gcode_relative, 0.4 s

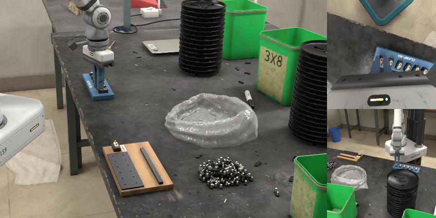R 294 309 805, 0 0 -100, -84 54 0, 9. Camera 919 -1003 1385, -27 87 -42, 95 31 3

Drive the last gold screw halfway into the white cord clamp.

G91 G1 X3.6 Y-1.1 Z-0.4 A0.2 B0.2 C33.0 S9.7
